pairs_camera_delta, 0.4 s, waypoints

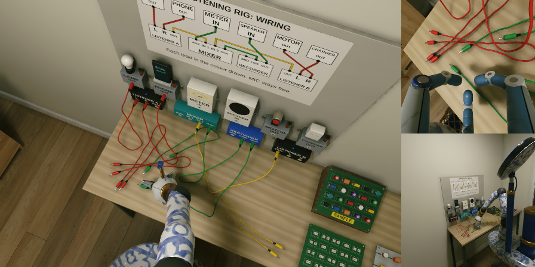R -159 190 1233, -37 -1 93, 89 29 36, 26, tips 0 -21 133, 18 10 132, -18 10 133. Base. Camera 1282, 1 -38 -93

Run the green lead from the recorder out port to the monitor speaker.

position x=-42 y=+20 z=+21 rotation rx=-11.9 ry=-10.1 rz=+6.0 grip=-1 thumb thumb_x=+0 thumb_y=+1 thumb_z=+0 index index_x=+0 index_y=-1 index_z=+0 middle middle_x=+0 middle_y=+0 middle_z=+0 | base forward=+0 left=+0 turn_left=+0.0
